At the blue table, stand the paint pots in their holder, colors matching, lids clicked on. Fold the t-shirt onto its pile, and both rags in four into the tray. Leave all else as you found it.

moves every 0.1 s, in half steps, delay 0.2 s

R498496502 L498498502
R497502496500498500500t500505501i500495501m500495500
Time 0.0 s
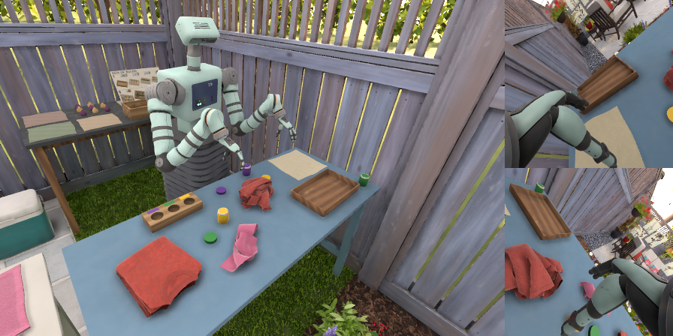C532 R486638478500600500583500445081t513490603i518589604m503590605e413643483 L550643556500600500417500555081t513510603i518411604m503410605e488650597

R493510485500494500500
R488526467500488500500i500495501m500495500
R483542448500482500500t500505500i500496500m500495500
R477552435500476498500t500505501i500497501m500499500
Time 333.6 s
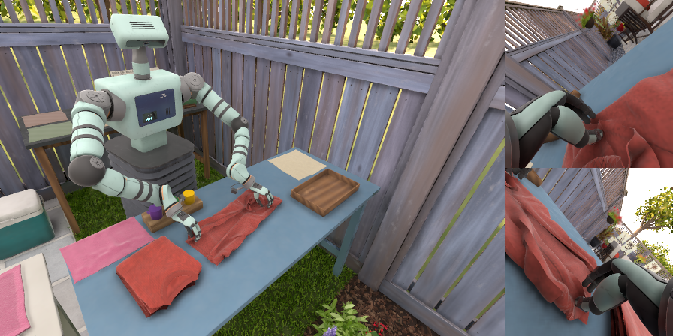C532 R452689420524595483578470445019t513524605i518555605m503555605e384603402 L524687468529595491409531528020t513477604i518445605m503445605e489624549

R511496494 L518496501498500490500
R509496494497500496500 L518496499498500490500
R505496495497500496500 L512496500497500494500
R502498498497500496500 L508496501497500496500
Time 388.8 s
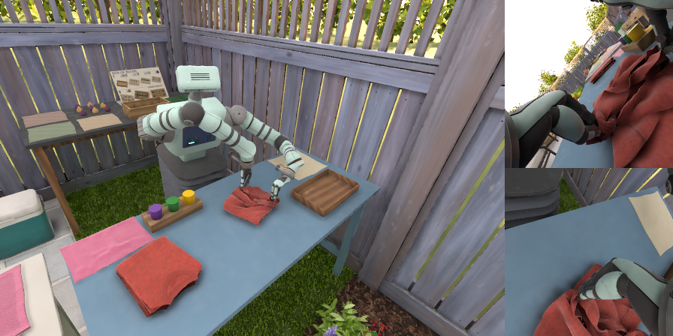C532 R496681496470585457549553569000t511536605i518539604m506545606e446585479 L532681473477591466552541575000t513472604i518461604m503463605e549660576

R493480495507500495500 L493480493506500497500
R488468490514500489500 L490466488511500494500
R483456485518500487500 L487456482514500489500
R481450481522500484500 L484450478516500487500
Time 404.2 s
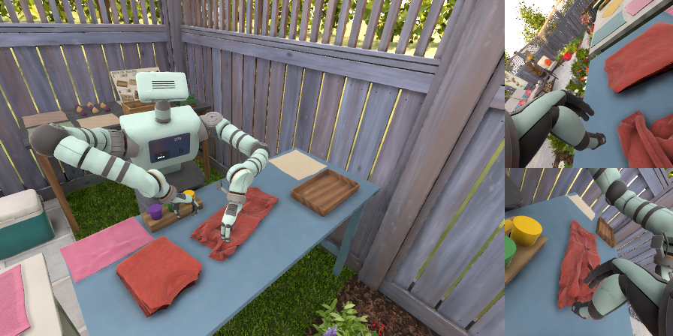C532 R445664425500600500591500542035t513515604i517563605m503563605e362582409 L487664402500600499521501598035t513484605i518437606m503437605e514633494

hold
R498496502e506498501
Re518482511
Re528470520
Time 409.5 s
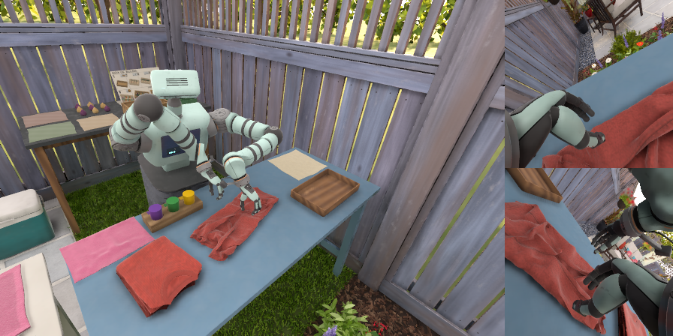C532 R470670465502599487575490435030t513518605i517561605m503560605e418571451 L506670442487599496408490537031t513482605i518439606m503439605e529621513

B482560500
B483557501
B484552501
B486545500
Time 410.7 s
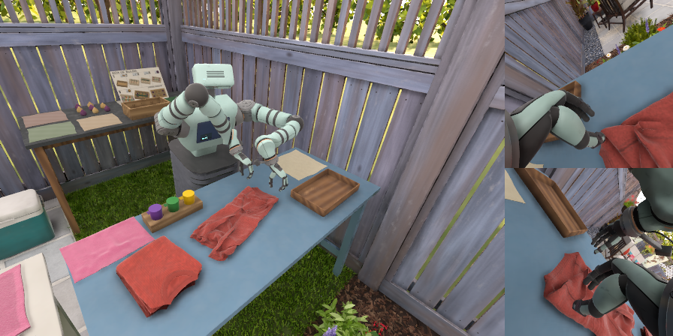C532 R500670503502599487575490435030t513518605i517561605m503560605e449571491 L535670480487599496408490537031t513482605i518439606m503439605e560621553

hold
hold
hold
hold
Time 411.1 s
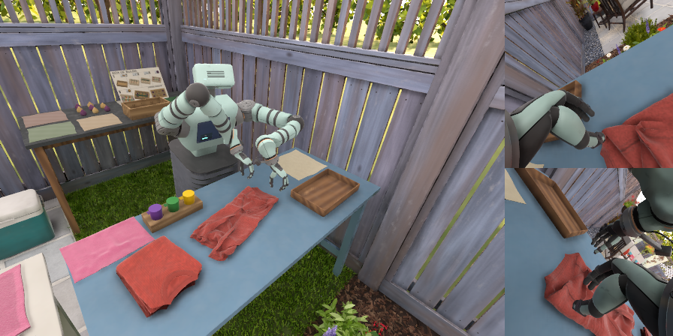C532 R500670504501599487575490435030t513518605i517561605m503560605e449571492 L536670481487599496408490537031t513482605i518439606m503439605e560621554

hold
R498504502 L498504502
R501514504 L498514502500502500500
R503530504 L498528502500504502500
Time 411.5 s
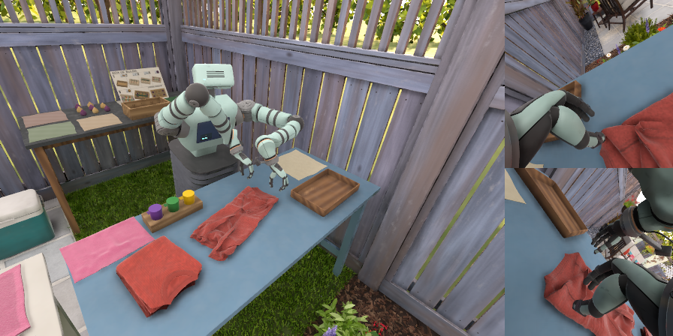C532 R500670503502599487575490435030t513518605i517561605m503560605e449571492 L535670481487599496408490537031t513482605i518439606m503439605e560621554

R505542505500502498500 L500540502500506502500
R505548505 L500546502500506502500
R505550505 L498548502500504500500
R501550504500500498500e526558484 L498548502500502500500
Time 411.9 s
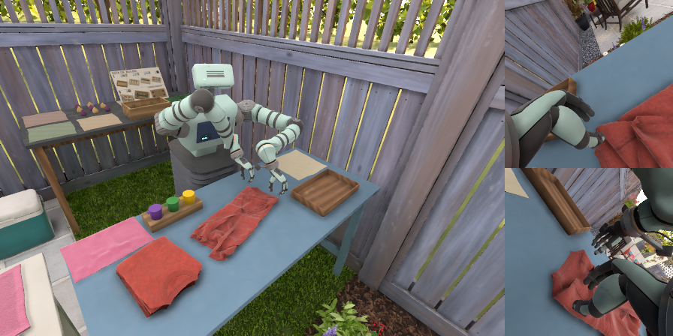C532 R501678504502599486575489434030t513518605i517561605m503560605e454576492 L536678481486599497409488540031t513482605i518439606m503439605e561625555

R498546502e518564473 L498546500500502500500
R498534500e509554472 L498534500
R498520500e503540479 L498520500
Re497520484 L496506501
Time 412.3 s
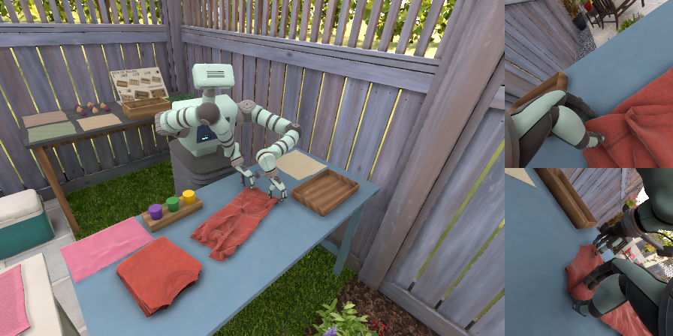C532 R502689505503599486574489434030t513518605i517561605m503560605e460588489 L536689481485599497410488541031t513482605i518439606m503439605e560633555

L496498503
R498500502
hold
hold
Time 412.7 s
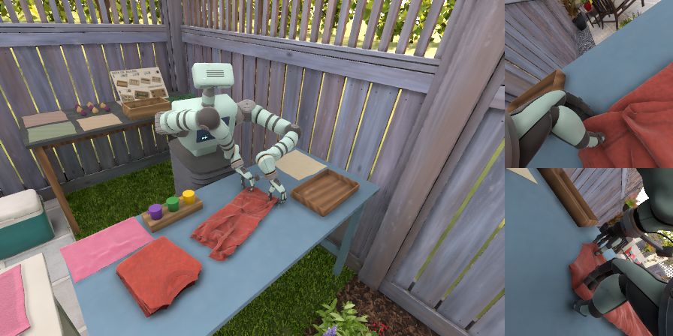C532 R502691505503599486574489434030t513518604i517561605m503560605e460592486 L536691481486599497410488541031t513482605i518439606m503439605e560634555

Rt500501500i500499500m500499500 Lt500498500i500503500m500501500
Rt500505500i500495500m500495500 Lt500495500i500507500m500505500
L496498501t500495500
Ri500495500m500495500 Lt500494500i500507500m500505500
R498498498t501505500i500494500m500495500 Lt500495500i500507500m500505500
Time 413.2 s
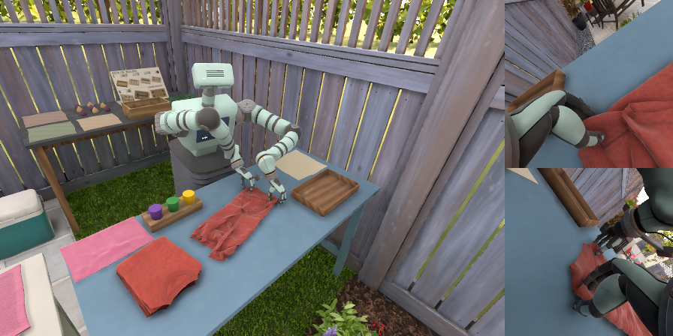C532 R502691505503599486575489434026t512519605i517558605m503558605e460592486 L536691481486599497410488541025t513480605i518443606m503442605e560634555

Rt501505500i500494500m500495500 Lt500495500i500507500m500505500
Ri500494500m500495500 Lt500495500i500507500m500505500
Rt500505500i500494500m500495500 Lt500494500i500507500m500505500
Rt500505500i500493500m500495500 Lt500494500i500508499m500505500
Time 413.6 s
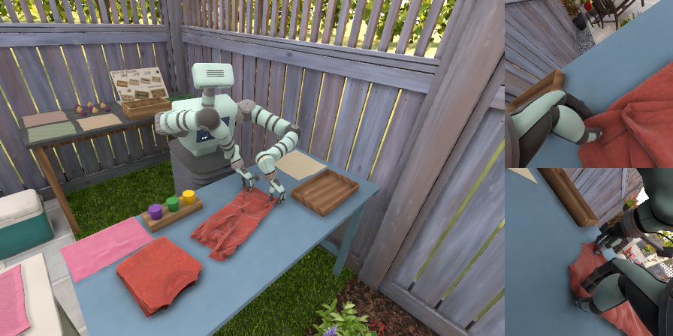C532 R502691505503599486574489434015t513524605i517552606m503552605e460592486 L535691481486599497410488541013t513475605i518451606m503448605e560634555

Rt500505500i500493500m500495500 Lt500493499i500508498m500505500
Rt500505500i500492499m500494500 Lt500493499i500507498m500506500
Rt500506500i500491498m500494500 Lt500494499m500506500
Rt500506499i500491497m500494499 Lt500496499i499503499m500506499
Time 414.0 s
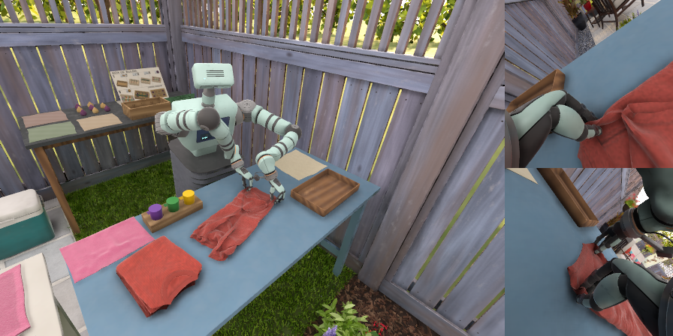C532 R502691504503599486574489434006t513529605i517547607m503547606e460592486 L535691481486599497410488541004t513471606i518457606m503453606e560634555

Rt500508499m500493499 Lm500507499
Rt501506499i500496499m500497499 Lt500488496i499507497m501504498
Rt502516494i499490496m501495497 Lt502477492i498514494m501505496
Rt504527488i498483492m501491494 Lt503468486i497520490m501508494
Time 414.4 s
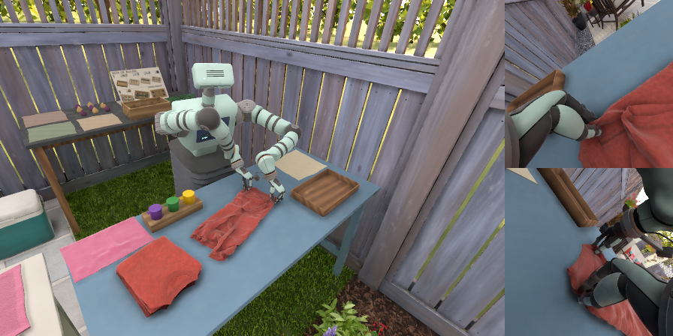C532 R502691504503599486575489434001t512530606i518543606m503543607e460592486 L535691481486599497410488541002t513472606i518457606m503458606e560634555

Rt504531485i497479490m501489494 Lt503468485
hold
R500500500 Lt503468485i496521489
L496498503m503509495
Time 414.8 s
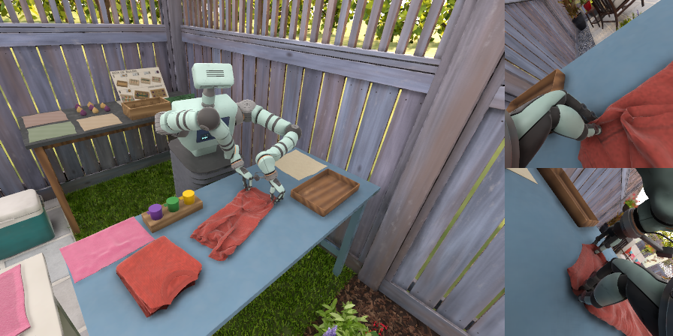C532 R502691504503599486575489434000t511532605i518542605m504543606e460592486 L535691481486599497410488541000t513470605i519457606m501458605e560634555

R502500500 L494498503
R502500498m499489494
R502500498 L494498501
R504500497 Lm500510495
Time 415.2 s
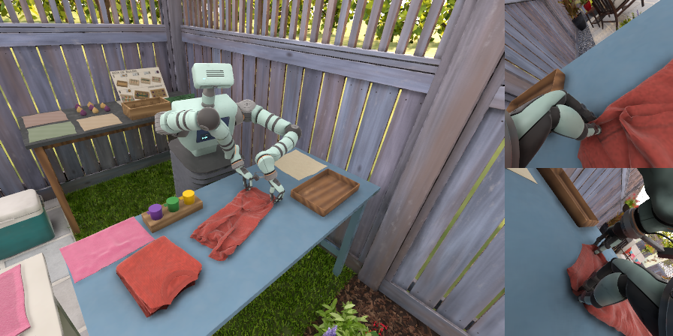C532 R502691504503599486574489434000t511532605i518542605m505543606e460592486 L535691481486599497410488541000t513470605i518457606m504457605e560634555

R504500497 L494498503
R502502498 L494498503
R502502498 L494498503
R502502498
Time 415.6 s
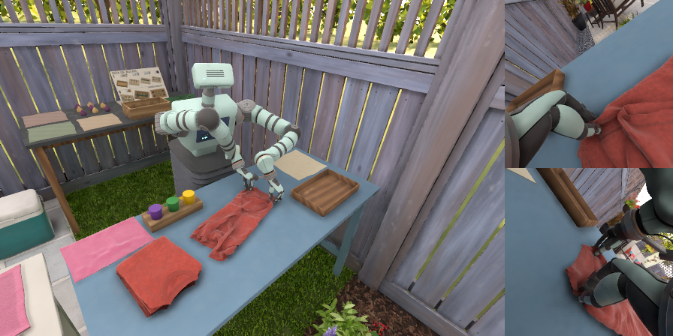C532 R503691504503599486574489434000t512531605i518541605m507543606e459593486 L534691482486599497410488541000t514470605i518457606m506457606e559634555

R502502498 L496500501
R500502498
hold
hold
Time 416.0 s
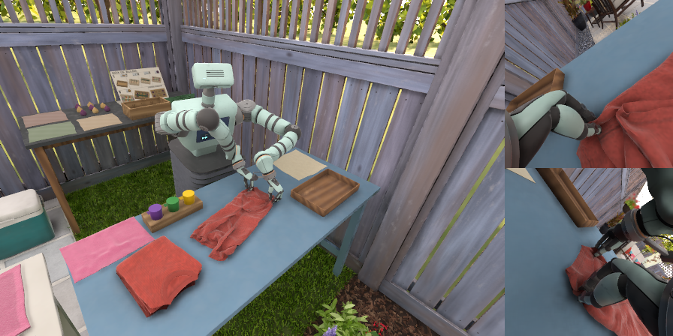C532 R504691503503599486574489434000t512531605i518541605m507543606e459593486 L533691482486599497410488541000t514470605i518457606m506457606e559634555

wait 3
R497496496 L496494501
R495490495502500500500 L495486497502500498500
R493480493506500499500 L495476493503500493500
R488470492510500498500 L492468491505498491500
R487464492510500498500 L490462489504498489500
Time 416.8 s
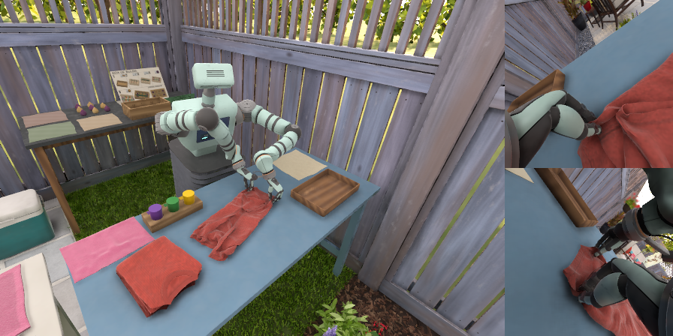C532 R504690502503599487574490434000t512531605i518541605m507543606e458592485 L533690481487599498410489541000t514470605i518457606m506457606e559634554

R488466492510500498500 L490464489505500491500
R493474493 L493472493503500493500
R495482495504500499500 L495482497501500496500
L498490498
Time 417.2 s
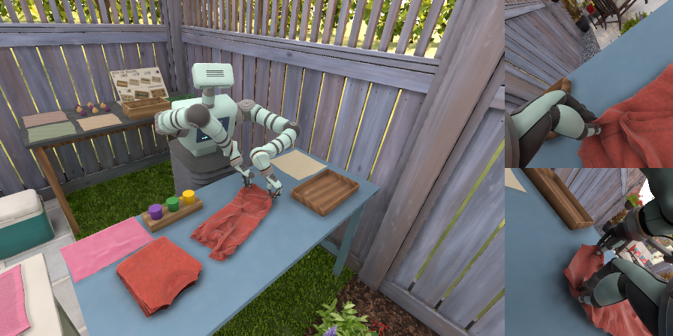C532 R501683500504600495574493433000t512531605i518541605m507543606e451587480 L532683479493600501409493540000t514470605i518457606m506457606e556628549

hold
hold
hold
hold
hold
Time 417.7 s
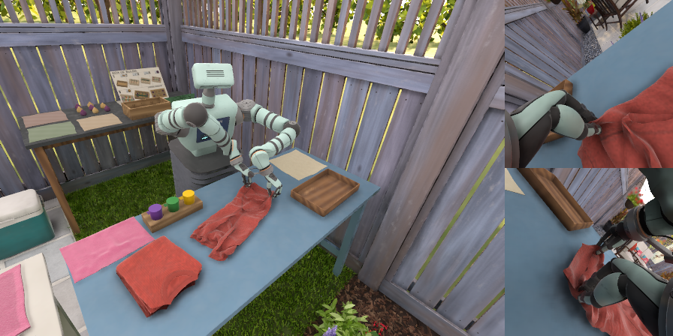C532 R501682500504600496574494433000t512531605i518541605m507543606e449586479 L532681478494600502409494540000t514470605i518457606m506457606e556627548

L498498502
hold
L498498502
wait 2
R496492499504500499500 L496492499502500498500
R491484495506500499500 L495484493505502493500
R486474490510500498500 L492474487508504488500
R484466487515498495500 L489466482510504486500
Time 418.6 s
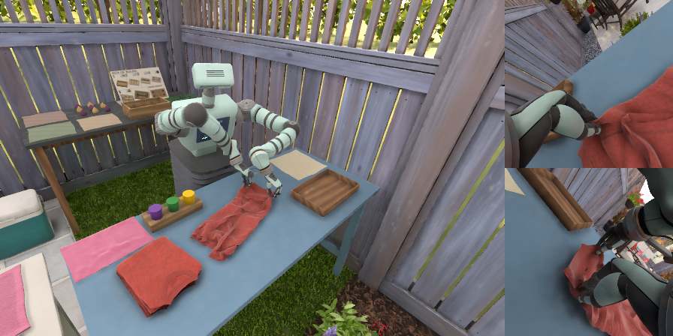C532 R501682500504600497574495433000t512531605i518541605m507543606e448585478 L532681478495600502409495540000t514470605i518457606m506457606e555627548

R483462483517498495500 L486464476510504486500
R480462479517498495500 L484462474512504486500
R480464477517496491500 L484464474514504486500
R478468475516496489500e422498469 L481466473516504487500
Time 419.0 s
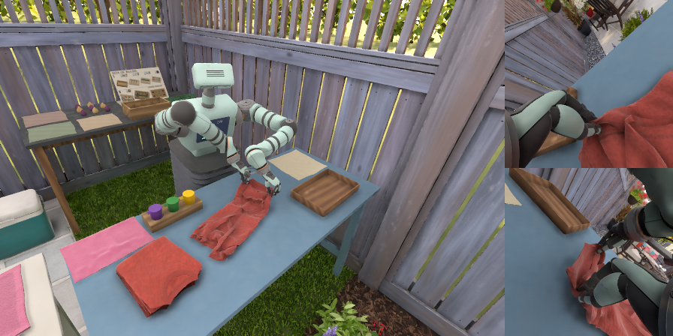C532 R498675497507600507575500434000t512531605i518541605m507543606e437582472 L530675474505599509410500543000t514470605i518457606m506457606e550622542

R477470473516496489500 L481470471514504489500
R480472475514498489500 L482472475512504490500
R485478482511498492500 L487476482511504492500
R490486489505498495500 L490486491507502495500
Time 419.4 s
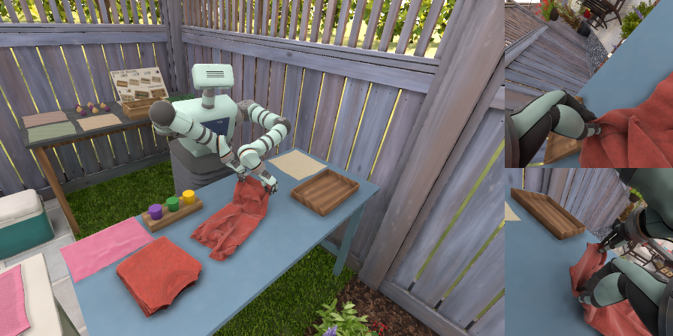C532 R494669492514597520577502436000t512531605i518541605m507543606e420581465 L527669468514597520411504546000t514470605i518457606m506457606e540617533

L498492498
L500496502
hold
hold
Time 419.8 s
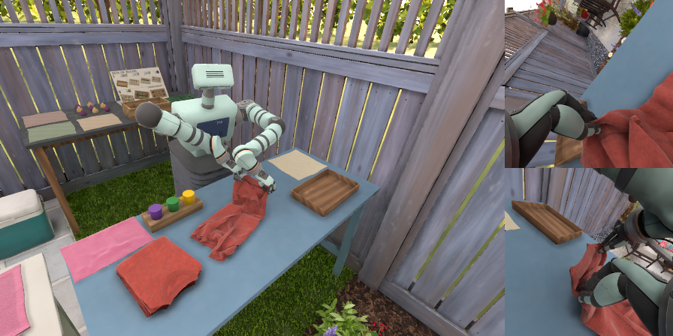C532 R492666489518595525578502437000t512531605i518541605m507543606e412582463 L525666465519595526412505547000t514470605i518457606m506457606e534616530

hold
hold
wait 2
B501498500
B504490500
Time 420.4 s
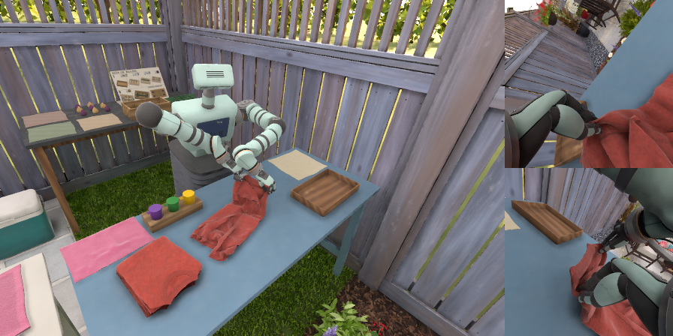C532 R492666489518595525578502437000t512531605i518541605m507543606e412582463 L525666465519595525412505548000t514470605i518457606m506457606e534616530

B508477500
R495498495502500500500 B511465500
L490498491 B515455500
B518448500
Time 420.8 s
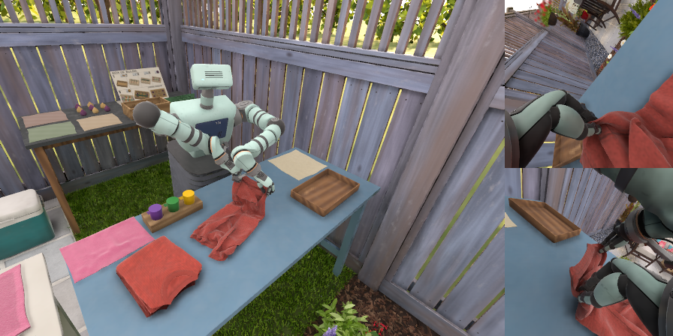C532 R489665484517595525578502437000t512531605i518541605m507543606e409582459 L522666461518595525412504547000t514470605i518457606m506457606e531616526

B519443500
B520441500
B520443499
B518446499
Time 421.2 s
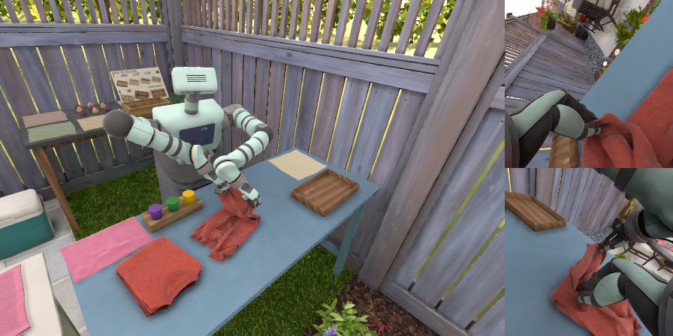C532 R474666463518595526578503437000t512531605i518541605m507543606e395582440 L507666439519595525412505548000t514470605i518457606m506457606e517616507

B516453500
B513462500
B509473500
B505486500
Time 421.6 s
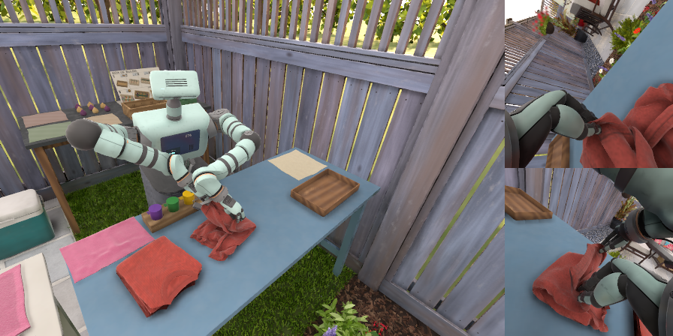C532 R459666443518595526578502437000t512531605i518541605m507543606e381582420 L492666420519595526412505548000t514470605i518457606m506457606e503616487

hold
hold
hold
hold
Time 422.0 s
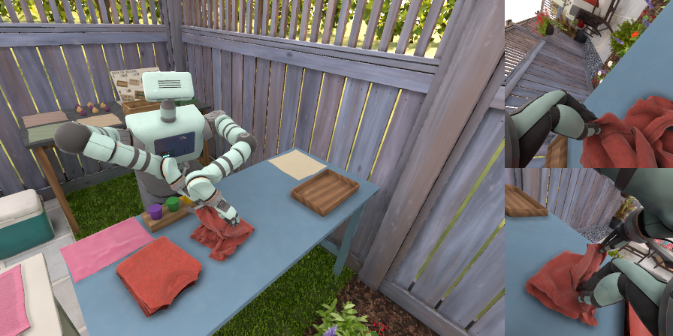C532 R456665439518595525578503437000t512531605i518541605m507543606e376581414 L489666415519595525412505548000t514470605i518457606m506457606e499615480

hold
hold
hold
hold
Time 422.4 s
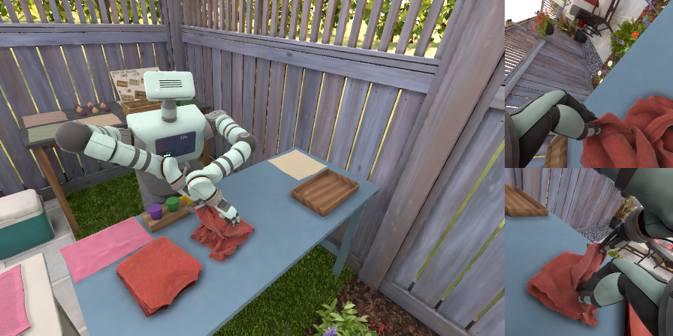C532 R456666439518595526578503437000t512531605i518541605m507543606e376582414 L489666415519595525412505548000t514470605i518457606m506457606e498616480

hold
hold
hold
R503498506 L503496506 B500498500
R505498507 L506496509 B500496500
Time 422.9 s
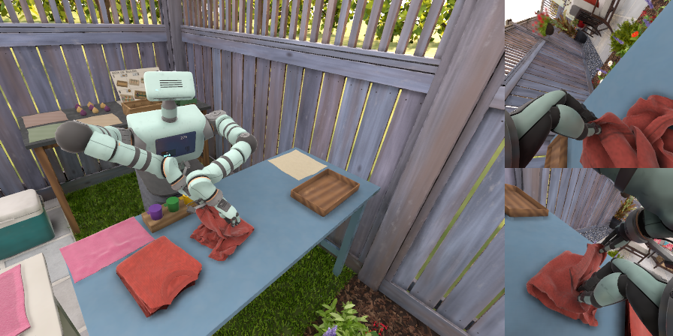C532 R456665439518595525578503437000t512531605i518541605m507543606e376582414 L489666416519595525412505548000t514470605i518457606m506457606e498616480

R506496509 L506496511 B501495500
R508496511 L508496511 B501494500
R512498512 L512498512 B501492500
R515498516 L515498516 B501490500
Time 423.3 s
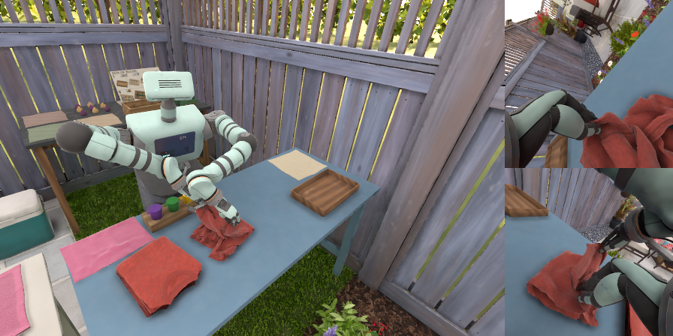C532 R456665439518595526577503437000t512531605i518541605m507543606e376582413 L489665416519595525412505548000t514470605i518457606m506457606e499615480

R515496518 L515496518 B501488500
R517496517 L517496519 B501487500
R517498519 L518496521 B502486500
R520498523 L520498521 B502486500
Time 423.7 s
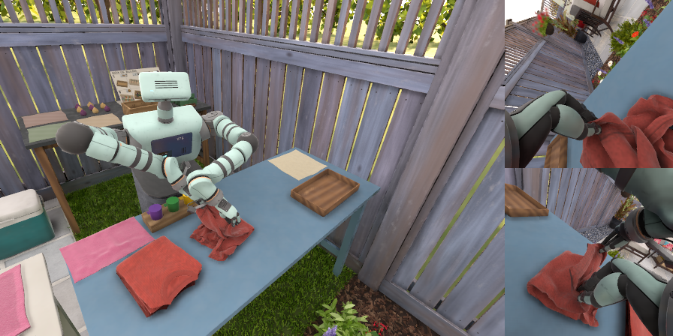C532 R457665439517595525578503437000t512531605i518541605m507543606e378581411 L489666416519595525412505548000t514470605i518457606m506457606e499615480

R522498523 L522498521 B502485500
R522496523 L522496525 B502484500
R520496523 L520494525 B502484500
R522496523e533498515 L522496523 B501484500
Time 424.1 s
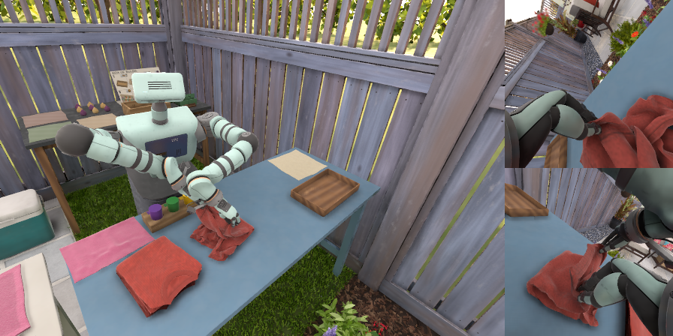C532 R457666439517595525578503437000t512531605i518541605m507543606e379582409 L489666416519595525412505548000t514470605i518457606m506457606e500614479

R522496525 L522496523 B501484500
R520498525 L522496523 B502484500
R522498521 L522498521 B502485500
R521498519 L519498519 B502486500
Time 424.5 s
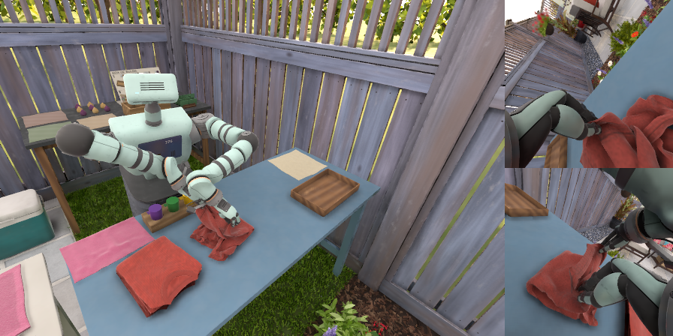C532 R456665439517595525578503437000t512531605i518541605m507543606e381581407 L489666416519595525412505548000t514470605i518457606m506457606e500613479

R517496519 L518496521e517510517 B502486500
R515496520 L517496519 B501487500
R515496518 L515496518 B501489500
R513496516 L511496516 B501490500
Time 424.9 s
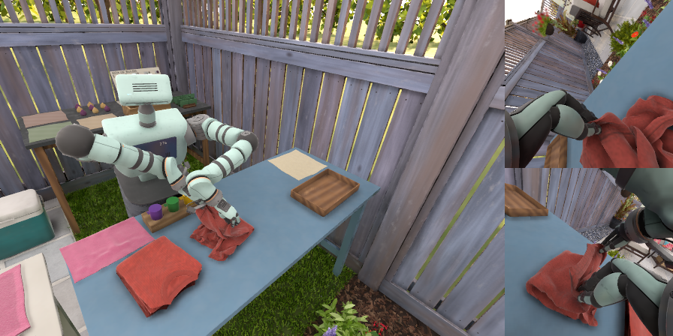C532 R456665439517595525578503437000t512531605i518541605m507543606e382581406 L489666415519595525412505548000t514470605i518457606m506457606e499613479

R513498514 L513496514 B501491500
R510498511 L510498511 B501493500
R505498507 L505496507 B501495500
R503498508 L505496505 B500496500
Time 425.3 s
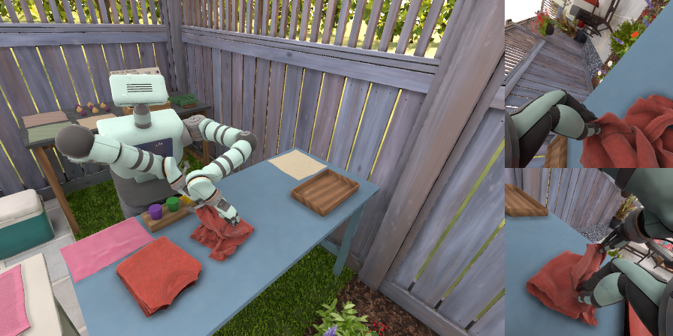C532 R456665439517595525578503437000t512531605i518541605m507543606e382581405 L489666416519595525412505548000t514470605i518457606m506457606e499614479

R501496506
L499496504
hold
hold
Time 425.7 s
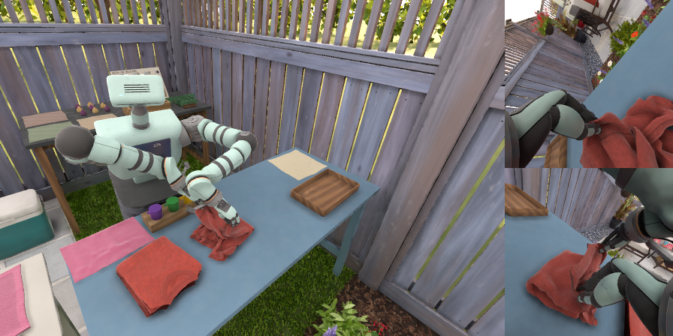C532 R456665439518595525578503437000t512531605i518541605m507543606e382581405 L489666415519595525412505548000t514470605i518457606m506457606e498614479

hold
hold
hold
R496500499502500498500 L496498499502500498500
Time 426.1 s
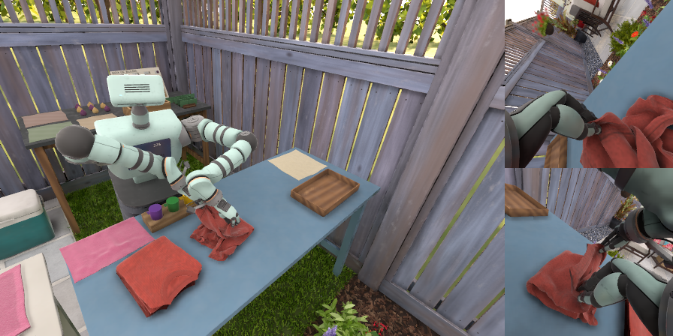C532 R456665439518595525578503437000t512531605i518541605m507543606e382581405 L489666416519595525412505548000t514470605i518457606m506457606e498614480

R493504493505500495500 L493502493506500497500
R487510484511500492500 L487508484511502494500
R482514477516498487500 L484514478515502491500
R482516475518498485500 L482516475516502489500
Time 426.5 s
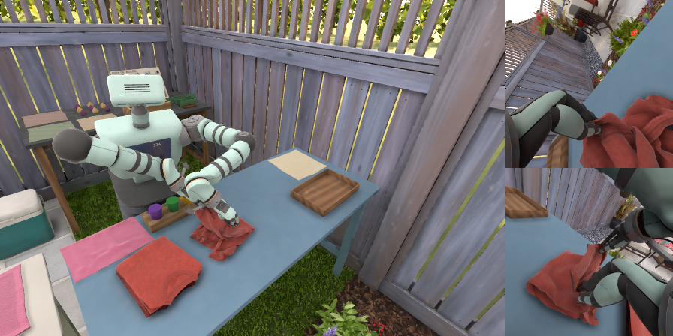C532 R455666438520594528578502437000t512531605i518541605m507543606e381583403 L488666414520594528412505548000t514470605i518457606m506457606e497614478

R482518475520498485500 L480516475516504489500
R482518477520498485500 L482516477516504489500
R482520479518498485500 L484516478516502489500
R485522480518498485500 L485518480516502489500
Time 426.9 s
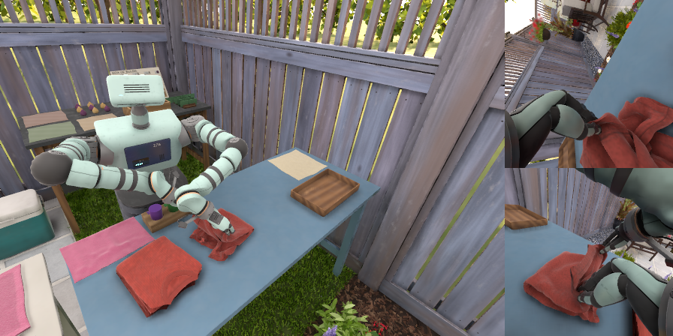C532 R452670433529586541579503439000t512531605i518541605m507543606e370594392 L485671409528588539414505550000t514470605i518457606m506457606e489616469

R487522482520498485500 L485520484516504489500
R487522484520498485500 L487522486518504489500
R487524486518498485500 L487522486518502489500
R489524486518498485500 L488522488516502489500
